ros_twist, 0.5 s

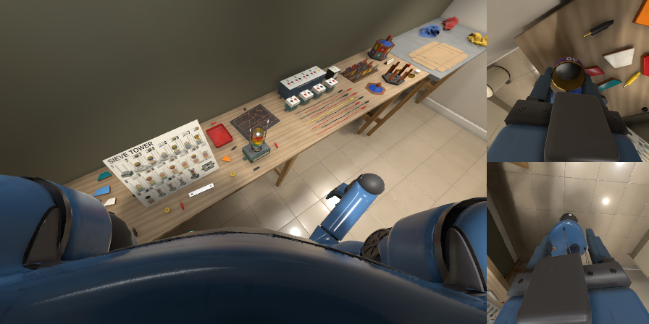R 316 -415 99, 0 0 -100, -65 -76 0, 69. L 20 709 64, 0 0 -100, 100 0 0, 58. Base. Camera 95 4 840, 48 2 -87, 5 -100 0

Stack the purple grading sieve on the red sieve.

right_twist: {linear: {x: 0.000, y: 0.000, z: 0.000}, angular: {x: 0.00, y: 0.00, z: 0.00}}
right_gripper: {position: 0.069}
left_twist: {linear: {x: 0.194, y: -0.199, z: 0.044}, angular: {x: 0.00, y: 0.01, z: -0.46}}
left_gripper: {position: 0.048}
cmd_vel: {linear: {x: 0.000, y: 0.000}, angular: {z: 0.000}}
